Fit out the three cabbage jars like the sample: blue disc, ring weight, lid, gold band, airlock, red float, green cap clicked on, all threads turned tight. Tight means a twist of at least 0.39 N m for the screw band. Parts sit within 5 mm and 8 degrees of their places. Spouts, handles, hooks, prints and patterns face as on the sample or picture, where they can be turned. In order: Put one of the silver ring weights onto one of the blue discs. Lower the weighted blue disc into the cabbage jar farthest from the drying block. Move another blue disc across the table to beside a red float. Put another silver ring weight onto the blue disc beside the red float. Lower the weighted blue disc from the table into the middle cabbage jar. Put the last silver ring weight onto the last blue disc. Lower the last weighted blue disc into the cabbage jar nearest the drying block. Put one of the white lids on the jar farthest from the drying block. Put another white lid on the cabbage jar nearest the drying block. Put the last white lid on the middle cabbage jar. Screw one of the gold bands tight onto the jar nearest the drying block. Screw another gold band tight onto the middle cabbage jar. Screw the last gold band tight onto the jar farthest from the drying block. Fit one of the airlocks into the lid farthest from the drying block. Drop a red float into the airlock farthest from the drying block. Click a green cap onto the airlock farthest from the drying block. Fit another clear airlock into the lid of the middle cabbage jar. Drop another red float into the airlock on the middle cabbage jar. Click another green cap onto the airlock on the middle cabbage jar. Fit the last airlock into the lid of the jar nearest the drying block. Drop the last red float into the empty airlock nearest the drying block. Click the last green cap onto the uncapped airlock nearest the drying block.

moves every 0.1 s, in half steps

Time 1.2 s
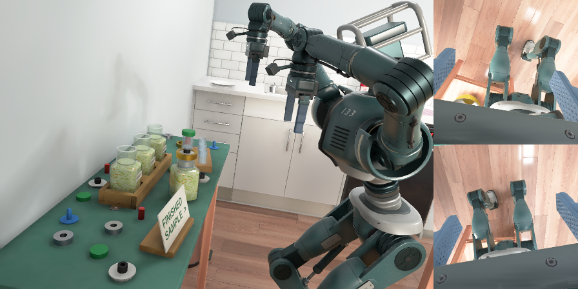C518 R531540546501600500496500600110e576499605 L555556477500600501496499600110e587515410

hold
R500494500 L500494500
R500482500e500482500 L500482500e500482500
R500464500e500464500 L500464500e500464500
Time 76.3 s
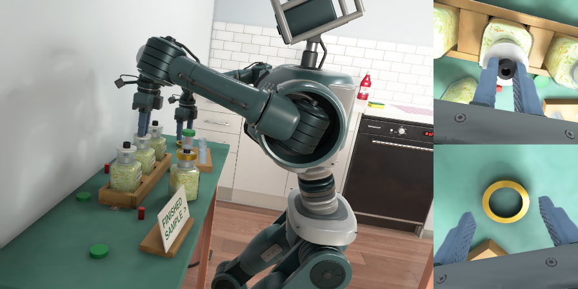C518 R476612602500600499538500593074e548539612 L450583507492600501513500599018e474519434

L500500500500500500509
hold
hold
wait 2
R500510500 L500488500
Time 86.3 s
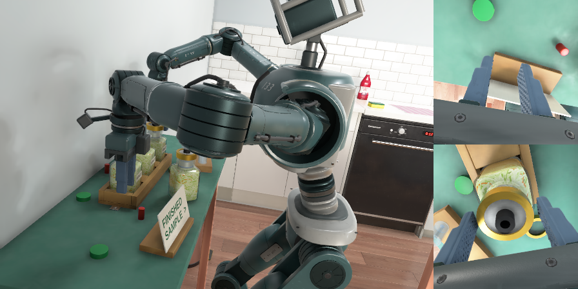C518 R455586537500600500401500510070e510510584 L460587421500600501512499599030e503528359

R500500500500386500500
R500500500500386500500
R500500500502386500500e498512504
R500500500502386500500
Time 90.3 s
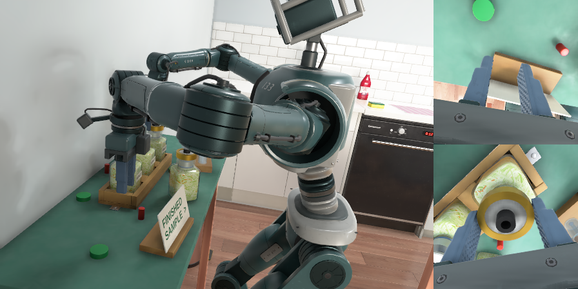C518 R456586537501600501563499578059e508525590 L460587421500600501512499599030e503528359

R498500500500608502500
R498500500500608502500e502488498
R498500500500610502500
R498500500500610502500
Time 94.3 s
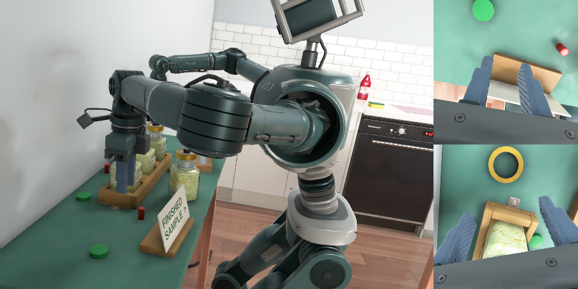C518 R451592565501600500589499545074e518529599 L460587421500600501512499599030e503528359

R495590536502442500500
R496588526502460500500
R497568514500478500500
R500542506
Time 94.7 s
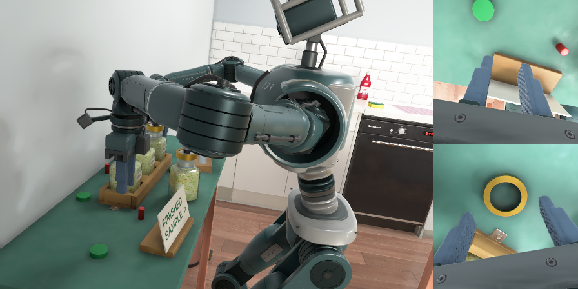C518 R451610571501600500571499570074e518537599 L460587421500600501512499599030e503528359

R500518500500498502500
hold
R500500500
hold
R500502500
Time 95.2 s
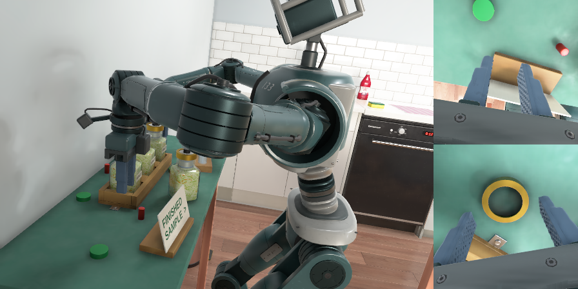C518 R451612571500600500570500571074e518538600 L460587421500600501512499599030e503528359

R500510500
R500522500e492502495
R500534500
R500540500
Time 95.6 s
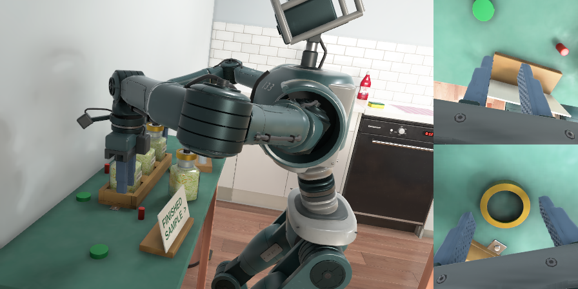C518 R451616571500600500570500571074e517538599 L460587421500600501512499599030e503528359

R500534500
R500518500
R500506500
R500502500
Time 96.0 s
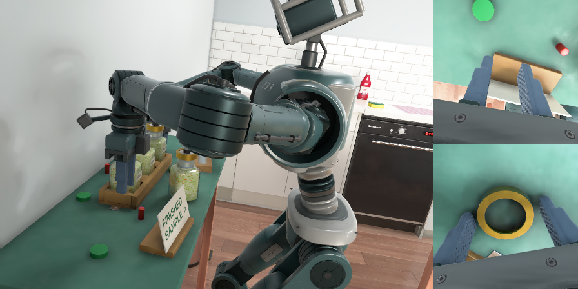C518 R451621571500600500570500571074e516540599 L460587421500600501512499599030e503528359

hold
R500500500500500498479
hold
hold
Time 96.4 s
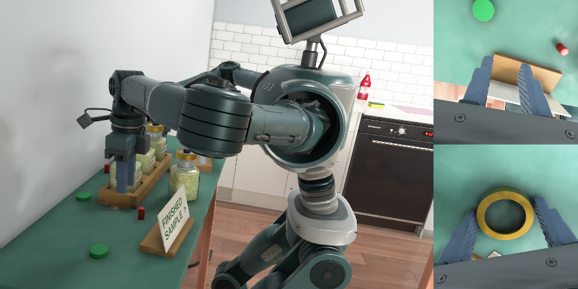C518 R451621571501600500570499571060e516540598 L460587421500600501512499599030e503528359

hold
hold
R500500500500498502492
hold
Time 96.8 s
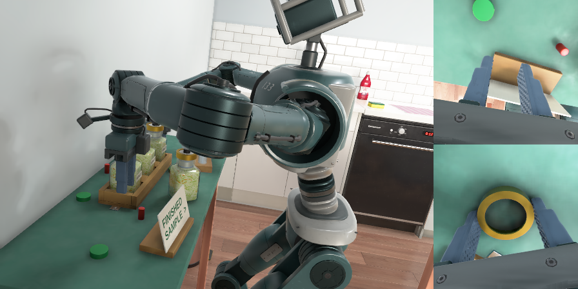C518 R451621571501600500570500572059e516540598 L460587421500600501512499599030e503528359

R500500500500500500500
hold
R500498500
R500488500
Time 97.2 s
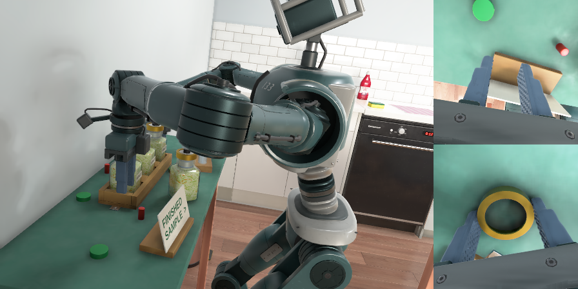C518 R451621571501600500570499571059e516540598 L460587421500600501512499599030e503528359

R498472500
R498444500
R500420500
R502402496500498500500
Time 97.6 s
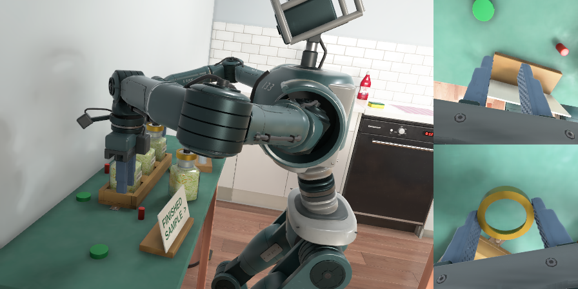C518 R451608571501600500570499571059e518537599 L460587421500600501512499599030e503528359

R507396490500496500500
R514396477500488500500e516456503
R523400462500480498500
R532410446500470498500
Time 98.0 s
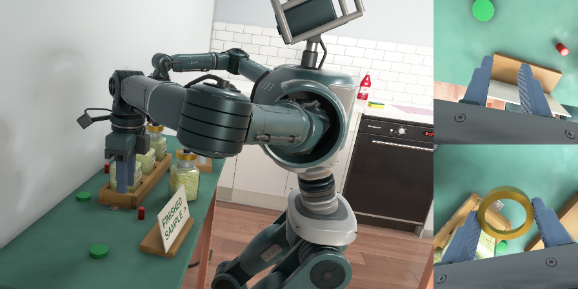C518 R454586565501600500562499578059e521528600 L460587421500600501512499599030e503528359

R535422432500464498500
R536438419498456500500
R533448408498452500500
R526458402500446500500e470470470
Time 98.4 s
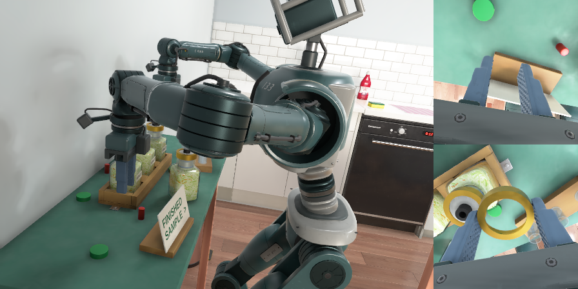C518 R461574548500600500534500594059e519523598 L460587421500600501512499599030e503528359

R516468397500442498500e457470459
R502480392500438498500e446476448
R490488391498436500500
R474498394498436500500
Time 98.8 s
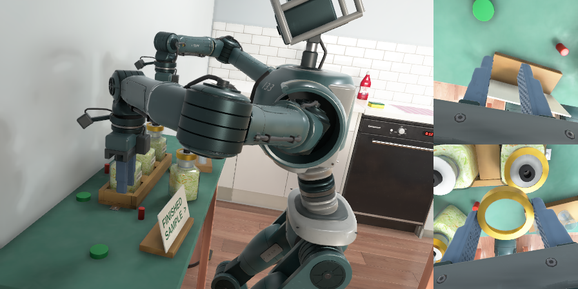C518 R462570526501600500489500599059e509518587 L460587421500600501512499599030e503528359

R464506399498440500500
R455516410500446500500
R456522424500454502500
R466524451498468502500
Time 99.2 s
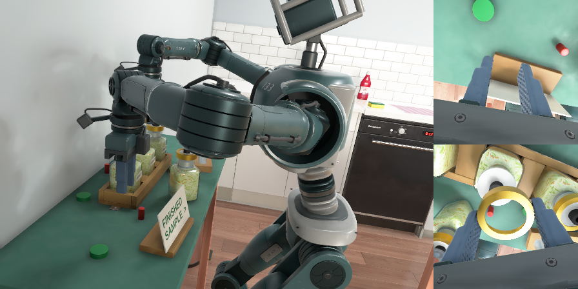C518 R453573508501600500454500589059e496520572 L460587421500600501512499599030e503528359

R480520474498482502500e484506475
R491512491
hold
hold
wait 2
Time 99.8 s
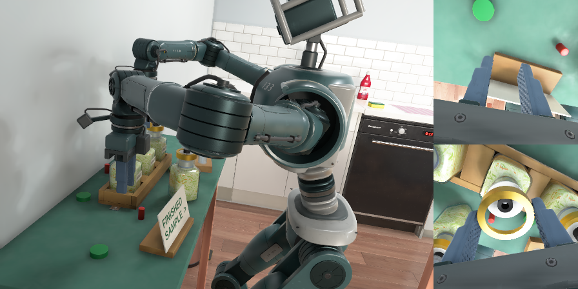C518 R451575506501600500450501586059e494521568 L460587421500600501512499599030e503528359

R502508500
R502518500502500500500
R502530500
R502534500
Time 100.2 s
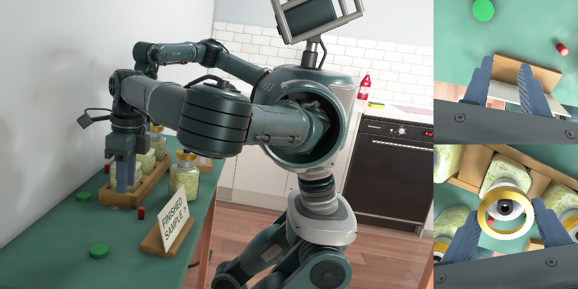C518 R452579506501600501450500586059e494522569 L460587421500600501512499599030e503528359

R502532500
R502526500
R500520500
R500516500500508500500
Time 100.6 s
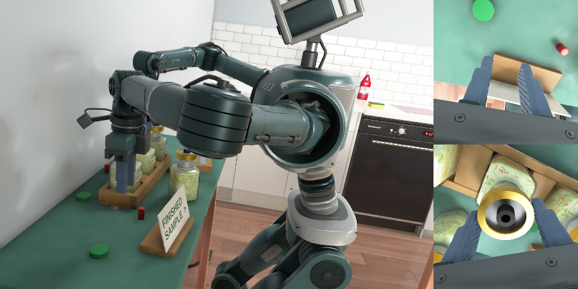C518 R452584506501600500450500586059e493525569 L460587421500600501512499599030e503528359

R500510500500544500500
R500506500500584500500
R500506500500606500500e502486496
R500506500500612502500
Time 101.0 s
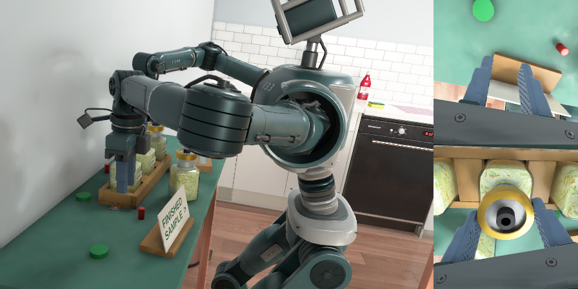C518 R452585506501600501496499600059e493523568 L460587421500600501512499599030e503528359

R500504500500612502500
R500504500500612502500
R500504500500612502500
R500504500500612502500e502482494
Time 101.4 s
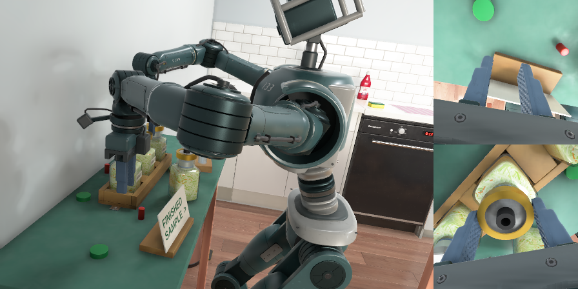C518 R452585506501600501569499573059e494521568 L460587421500600501512499599030e503528359

R500504500500612502500
R500504500502612502500
R500504500502612502500
R500504500502612502500e504480494
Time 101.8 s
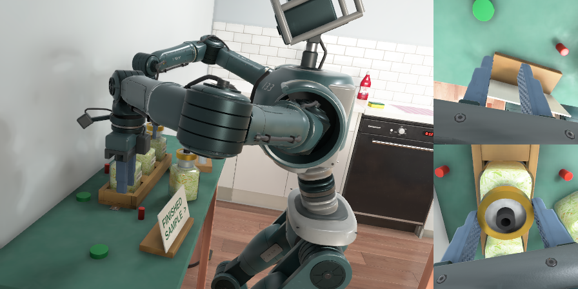C518 R452585506501600501600499502059e494518567 L460587421500600501512499599030e503528359

R500504500502612502500
R500504502502612502500
R500504502502612502500e505478490
R500502500502612502500
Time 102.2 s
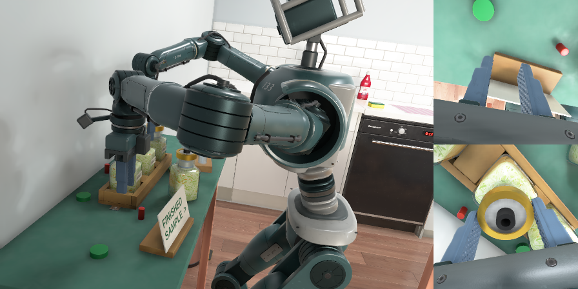C518 R452586506501600500572499430059e495514566 L460587421500600501512499599030e503528359

R500502500502612502500
R500502500504610502500
R500502500504610500500e505472482 L500500500
R500502502504610500500
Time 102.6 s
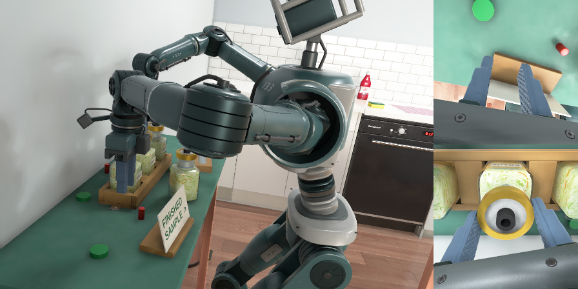C518 R452586506501600500501500400059e496510563 L460587421500600501512499599030e503528359

R500502502502612500500
R500502502504612500500
R500502500504610500500
R500502500504610500500e508470473
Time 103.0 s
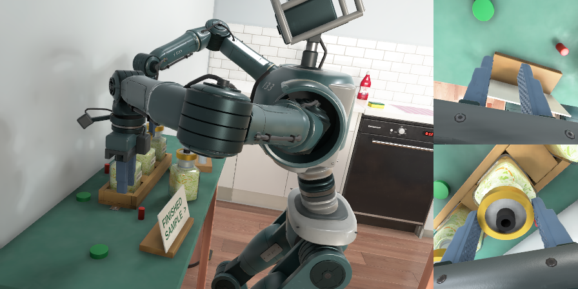C518 R452586506500600499429500429059e497505561 L460587421500600501512499599030e503528359

R500502502502610500500e504480478
R500500502502612498500e501490486
R500500500502612498500
R500500500502604498500
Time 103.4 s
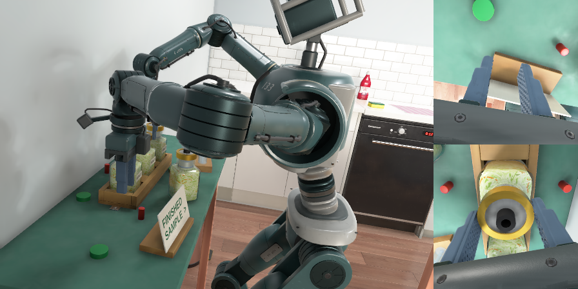C518 R452586506500600500400500501059e499501557 L460587421500600501512499599030e503528359

R500500500502566498500
hold
hold
R502500500500502498500
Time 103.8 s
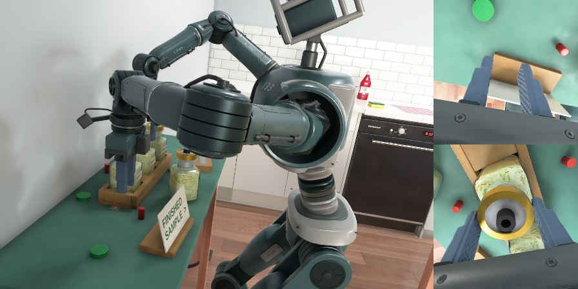C518 R452586506500600501405500530059e499499555 L460587421500600501512499599030e503528359

hold
hold
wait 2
R502500502500500496500
hold
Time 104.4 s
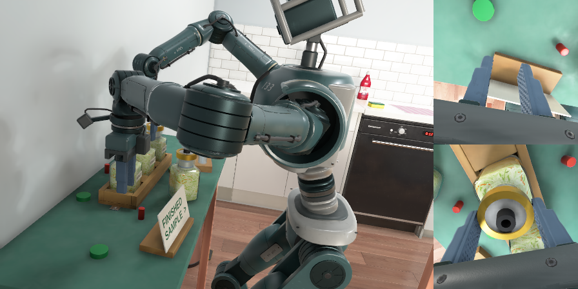C518 R452586506500600501405500531059e499499555 L460587421500600501512499599030e503528359

hold
hold
R504500500500500500510
hold
hold
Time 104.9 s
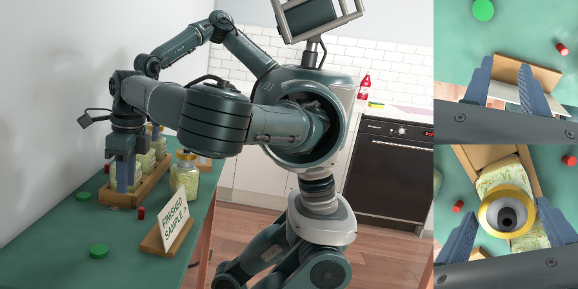C518 R452586506500600501405500531069e500499555 L460587421500600501512499599030e503528359

hold
R500500500500476498500
R500500500500432498500
R500500500500400498500
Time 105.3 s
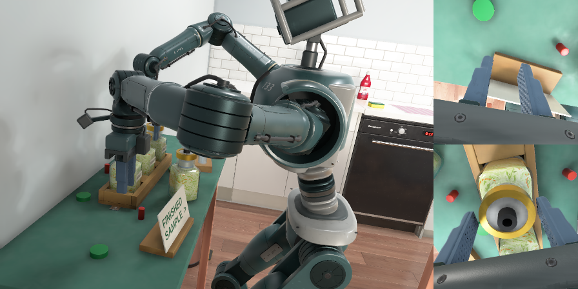C518 R452586506501600501400501500069e499500557 L460587421500600501512499599030e503528359

R498500500500390498500
R498500500500388500500
R500500500500388500500
R502500500500388500500
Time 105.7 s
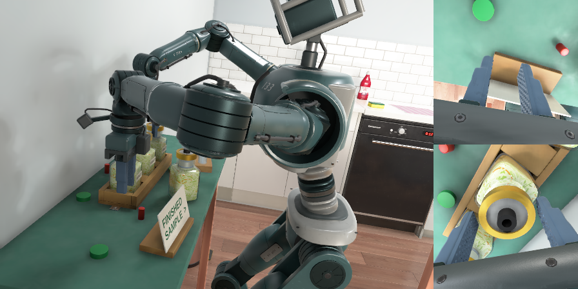C518 R452586506501600501430501428069e497506561 L460587421500600501512499599030e503528359

R500502500500388498500
R500502500500388498500e495520512
R500500500500388498500
R500500500498388500500
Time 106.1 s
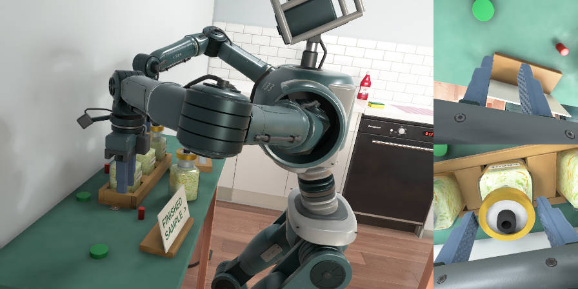C518 R452586506501600501503501400069e496511564 L460587421500600501512499599030e503528359

R500500500498390500500
R500500500500388500500
R500500500500388498500e496514504
R500500500500388498500
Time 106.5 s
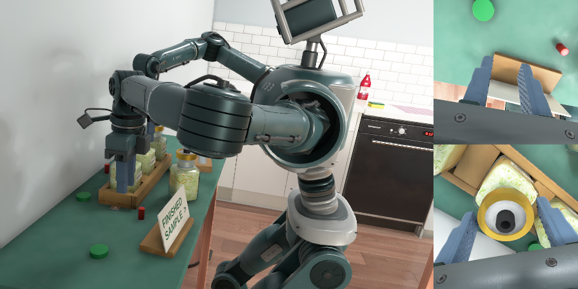C518 R452586506501600501574500433069e495515566 L460587421500600501512499599030e503528359

R500500500500388500500
R500502500500388500500
R500500500500388498500
R500500500500388498500
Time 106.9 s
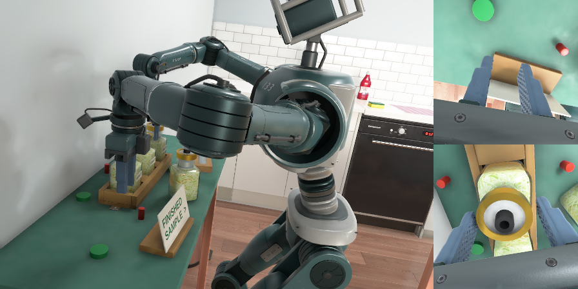C518 R452586506501600501600499507069e494519567 L460587421500600501512499599030e503528359

R500500500500388500500e498512504
R500502500500388500500
R500500500500388498500
R500500500500388498500
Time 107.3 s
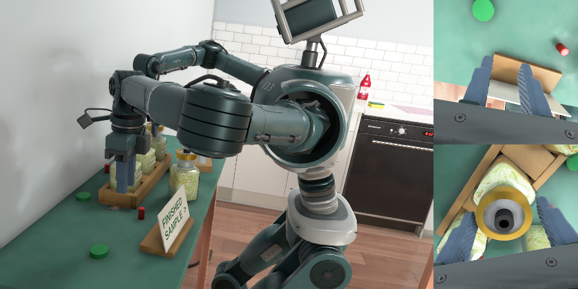C518 R452586506501600501564499577069e493522568 L460587421500600501512499599030e503528359

R500500500498388498500e500510504
R500500500500388498500
R500500500500388500500
R500500500500388500500
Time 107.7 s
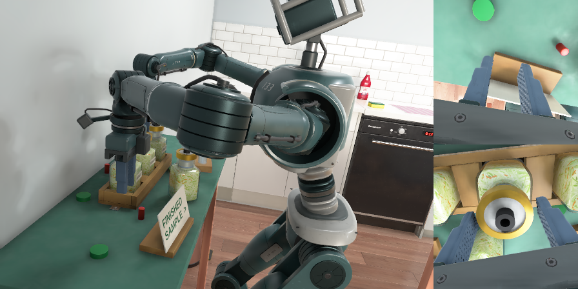C518 R452586506500600501489499599069e493525569 L460587421500600501512499599030e503528359

R500500502500390498500
R500500500500412498500
R500502498500454500500
hold
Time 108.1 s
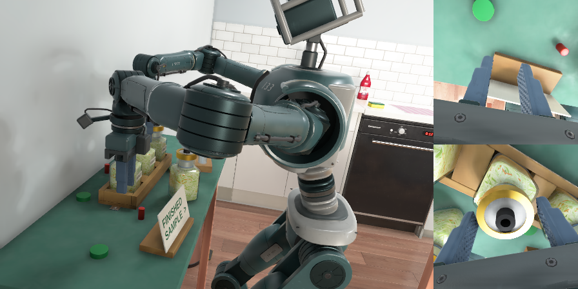C518 R452586506501600501443500582069e493527569 L460587421500600501512499599030e503528359

hold
R500500500500500500460
R500498500500500500460
R500498500500500500460
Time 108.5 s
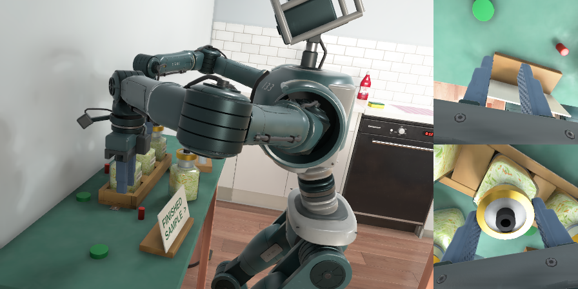C518 R452586506501600501443500582059e493527569 L460587421500600501512499599030e503528359

R500498500500502500490
R500500500500524500490e502492500
R500500500500566500490
R500500500500598500500
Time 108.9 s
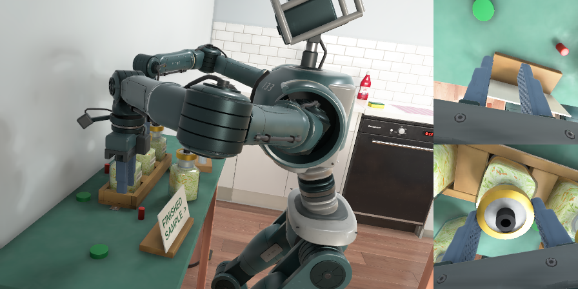C518 R452586506501600501470500595058e493526569 L460587421500600501512499599030e503528359

R500500502500612500500
R500500502500612502500e502482496
R500500502502612502500
R500500502502612502500
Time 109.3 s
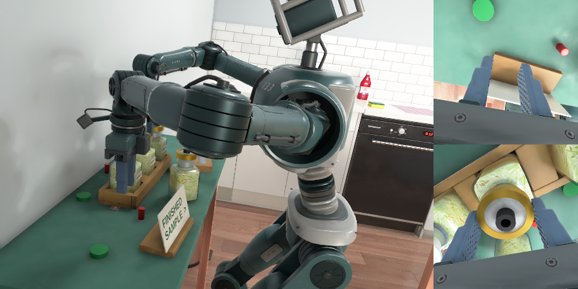C518 R452586506501600500547499588058e493524569 L460587421500600501512499599030e503528359

R500500504502612502500
R500500504502612502500
R500500504502612500500e502480494
R500500504504612500500
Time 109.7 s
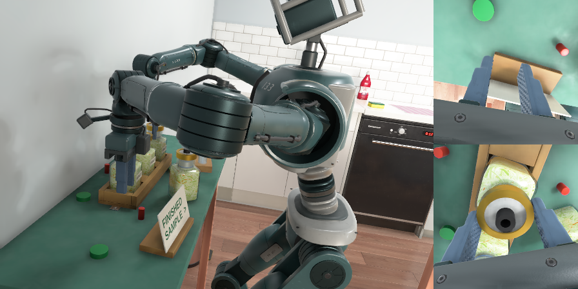C518 R452586506501600499596499528058e494521568 L460587421500600501512499599030e503528359

R502500504504612500500
R502498504504612500500
R502498504504612500500
R502498504504612500500e503476488
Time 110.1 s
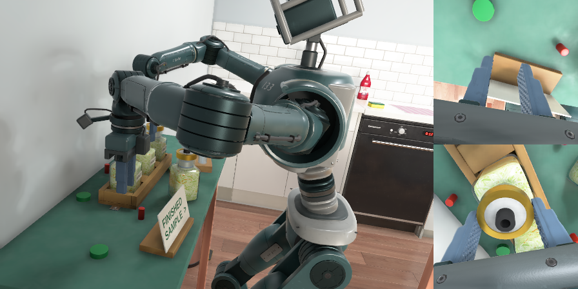C518 R452587506501600500589499454059e494519568 L460587421500600501512499599030e503528359

R504500504504618498500
R502500500502602500490
R500500500500560500490
R500500502500526500490
